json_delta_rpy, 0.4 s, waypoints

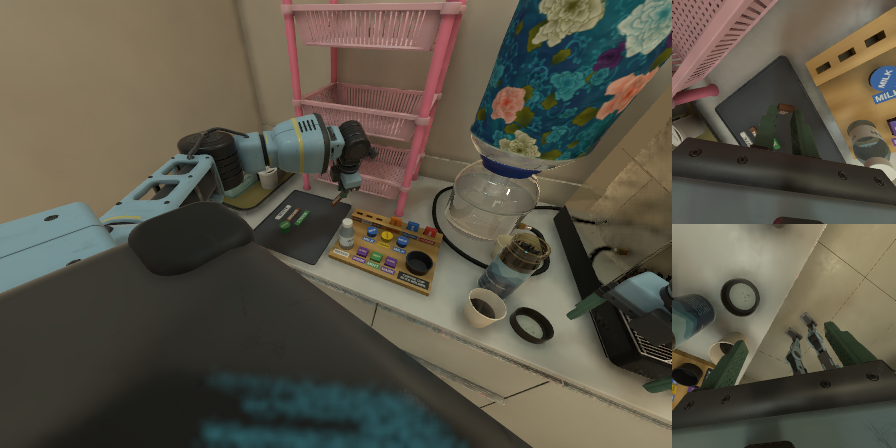R 450 -216 161, 0 0 -100, -56 -83 0, 100. L 556 410 131, 20 29 -94, -51 -79 -35, 19. Base. Head 39 43. Camera 72 52 549, 57 45 -68, 62 -78 0

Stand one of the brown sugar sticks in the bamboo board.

{"right": {"position": {"x": 0.0, "y": -0.1, "z": 0.1}, "rotation": {"roll": 0.1, "pitch": -0.1, "yaw": -0.1}}, "left": {"position": {"x": 26.3, "y": -18.7, "z": 11.5}, "rotation": {"roll": -16.1, "pitch": 0.9, "yaw": 23.7}, "grip": 0.16}}
